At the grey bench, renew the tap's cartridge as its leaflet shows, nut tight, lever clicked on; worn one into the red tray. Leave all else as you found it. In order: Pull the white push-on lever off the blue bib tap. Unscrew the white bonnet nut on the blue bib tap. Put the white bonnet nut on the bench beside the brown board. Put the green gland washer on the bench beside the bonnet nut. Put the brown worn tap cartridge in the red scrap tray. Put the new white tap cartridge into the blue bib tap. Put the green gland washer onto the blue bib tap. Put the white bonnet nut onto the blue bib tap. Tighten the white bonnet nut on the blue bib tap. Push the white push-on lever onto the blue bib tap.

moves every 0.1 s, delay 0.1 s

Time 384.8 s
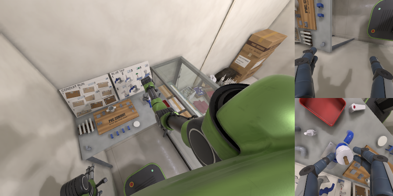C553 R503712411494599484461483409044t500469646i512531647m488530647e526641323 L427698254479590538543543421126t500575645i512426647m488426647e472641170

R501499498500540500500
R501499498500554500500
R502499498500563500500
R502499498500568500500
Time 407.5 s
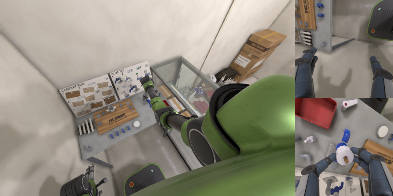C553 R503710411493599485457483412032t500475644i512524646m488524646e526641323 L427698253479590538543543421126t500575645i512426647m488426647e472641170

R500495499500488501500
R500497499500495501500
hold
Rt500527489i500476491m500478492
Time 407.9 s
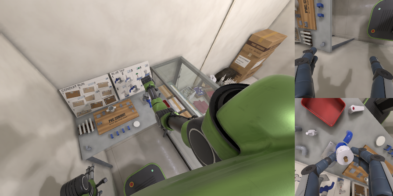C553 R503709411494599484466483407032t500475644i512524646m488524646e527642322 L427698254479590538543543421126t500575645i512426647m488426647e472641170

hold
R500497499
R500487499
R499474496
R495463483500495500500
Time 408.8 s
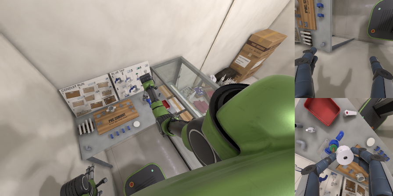C553 R497697396496599485483485403032t500475644i512524646m488524646e528650307 L427698253479590538543543421126t500575645i512426647m488426647e472641170

R481542443501482501500
R487558461500487501500
R492567478499492501500
R497571490
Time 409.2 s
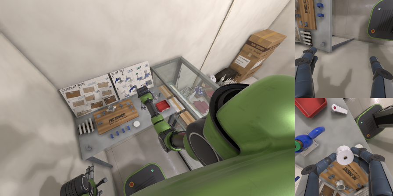C553 R492711382498599485500485401032t500475644i512524646m488524646e532655295 L427698254479590538543543421126t500575645i512426647m488426647e472641171

R500570496
R500559498
R501546499
R500530499
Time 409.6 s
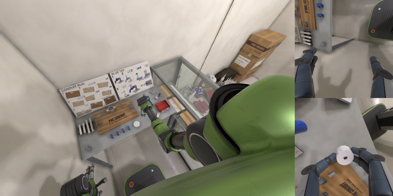C553 R491736379498599484501484401032t500475644i512524646m488524646e530654297 L427698254479590538543543421126t500575645i512426647m488426647e472641170

R501519499
R500510499
hold
R500501500501500500500
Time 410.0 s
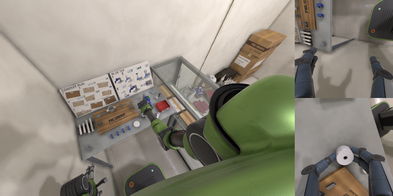C553 R491741380498599484501484401032t500475644i512524646m488524646e529653299 L427698254479590538543543421126t500575645i512426647m488426647e472641171

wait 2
Rt500520493i500481493m500483494
Rt500507498i500493498m500494498
Rt500499500i500501500m500501500
Rt500498500i500502500m500502500
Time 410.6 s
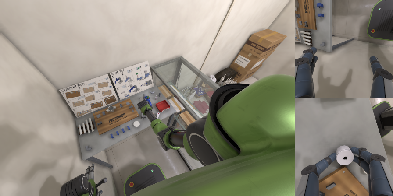C553 R491741380498599485501485401035t500474644i512526646m488526646e529653299 L427698254479590538543543421126t500575645i512426647m488426647e472641171

Rt500497500i500503500m500503500
Rt500496500i500504500m500504500
Rt500491501i500509500m500508500
Rt500488501i500507500
R501500499t500487501
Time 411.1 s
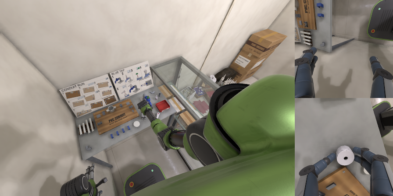C553 R491741380498599485501485401046t500469644i512533646m488533646e529653299 L427698254479590538543543421126t500575645i512426647m488426647e472641171

Rt500488501i500501500
R501499499t500490502m500500501
R501490499
R501480499
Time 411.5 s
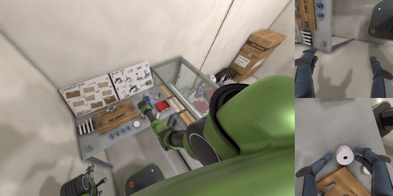C553 R491740380498599486501486401058t500459646i512534646m488535647e530654298 L427698254479590538543543421126t500575645i512426647m488426647e472641171

R501471500t500501500
R500469499t500506500
R500477499t500507499
hold
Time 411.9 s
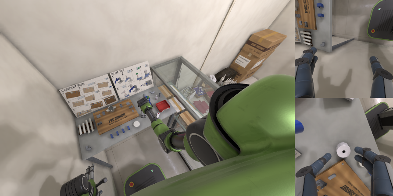C553 R491731380498599486501486401055t500462646i512534646m488534647e531654295 L427698254479590538543543421126t500575645i512426647m488426647e472641171

hold
Rt500501500
hold
hold
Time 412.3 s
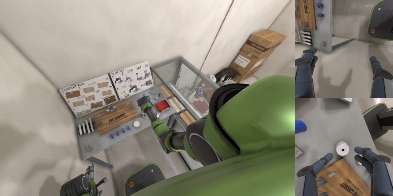C553 R491730380498599485501485401053t500464645i512534646m488534647e531654295 L427698254479590538543543421126t500575645i512426647m488426647e472641171

hold
Rt500498501i500502501m500502500
Rt500488503i500512503m500512502
Rt500477503i500523503m500521502
Rt500469501i500534500m500533501
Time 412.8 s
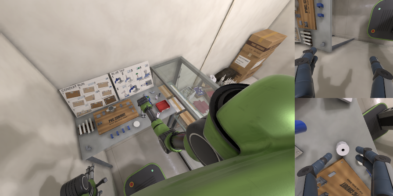C553 R491730380498599485501485401073t500454648i512545649m488544649e531654295 L427698254479590538543543421126t500575645i512426647m488426647e472641171

Rt500472498i500526498m500530498
Rt500481497i500519497
hold
hold
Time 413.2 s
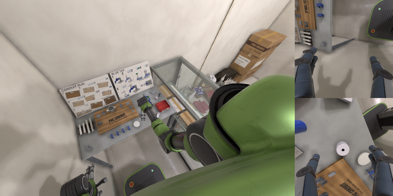C553 R491730380498599485501485401126t500426646i512573647m488573647e531654295 L427698254479590538543543421126t500575645i512426647m488426647e472641171

hold
R501488499t500508500i500492500m500492500
R501475499t500512500i500488500m500489500
R501456501500503500500m500489499
R502444504501507500500t500509499i500490499m500490499
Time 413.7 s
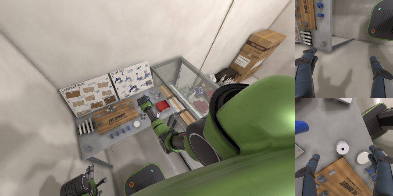C553 R491725380498599485501485401114t500434646i512565647m488564647e532655294 L427698254479590538543543421126t500575645i512426647m488426647e472641171

R505440513502518500500t500510499i500490499m500490499
R508445521503528499500t500510500i500489500m500488500
R511457528503537498500t500511500i500488500m500488500
R512470531503541497500t500512499i500488498m500487497
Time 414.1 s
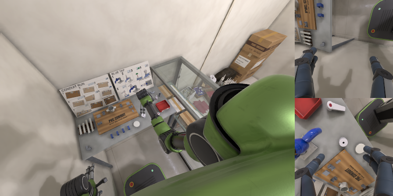C553 R493706385495599489478488403090t500445646i512553647m488552646e530654298 L427698254479590538543543421126t500575645i512426647m488426647e472641171

R512481532503543497500t500511496i500488494m500488492
R512488532504543496500t500512490i500488488m500487486
R512493532503543496500t500513485i500487486m500488487
R512496531503543495500t500512487i500489489m500489491
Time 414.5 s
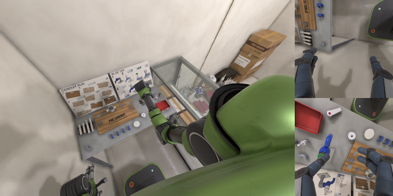C553 R497699396494600496433493426059t500460640i512537639m488535637e525648309 L427698254479590538543543421126t500575645i512426647m488426647e472641170

R512498531502543495500t500511492i500490494m500496496
R511499530502541495500t500503497i500497498m500497499
R509504524501532496500t500504500i500496500m500497500
R506508516501521497500t500502499i500499500
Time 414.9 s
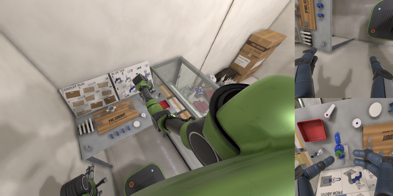C553 R501699407498600500405499469040t500471629i512527630m488528630e520638325 L427698254479590538543543421126t500575645i512426647m488426647e472641170

R503508507500510499500t500508496i500495498m500494498
R501504502500504500500t500503499i500498500m500498500
R501501499500501500500t500507497i500495498m500495498
Rt500498502i500501501m500501501
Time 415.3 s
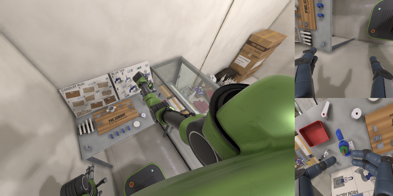C553 R502702410500600500402500482030t500476627i512523630m488524630e519635328 L427698253479590538543543421126t500575645i512426647m488426647e472641170

hold
hold
hold
R499507500
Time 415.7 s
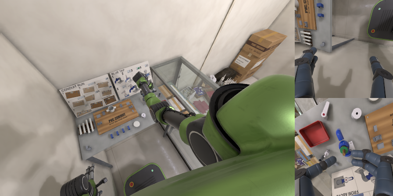C553 R502702411500600500402500482033t500475629i512524630m488524630e519635328 L427698253479590538543543421126t500575645i512426647m488426647e472641170

R499515500
R499520500
R500519500
R500517500
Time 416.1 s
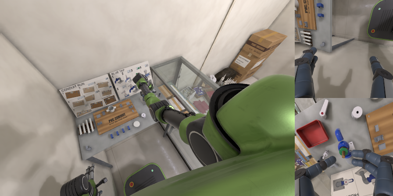C553 R502707411500600500402500482033t500474629i512524630m488524630e518633330 L427698253479590538543543421126t500575645i512426647m488426647e472641170

R500515499
R501510498
hold
hold
